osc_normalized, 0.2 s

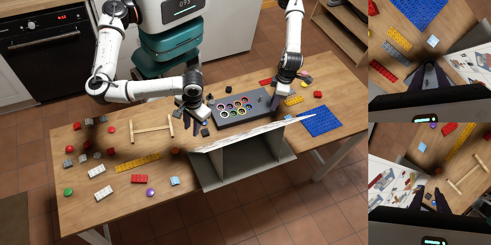R 479 -201 154, 0 0 -100, -98 -19 0, 34. L 536 208 63, 0 0 -100, 64 -77 0, 34. Base. Camera 928 -543 1046, -46 31 -83, 57 82 -1

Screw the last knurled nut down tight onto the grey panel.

[0.000, 0.000, 0.000, 0.000, 0.000, 0.000, 0.47, -0.002, 0.001, 0.001, -0.002, -0.001, 0.661, 0.47, 0.000, 0.000, 0.000]
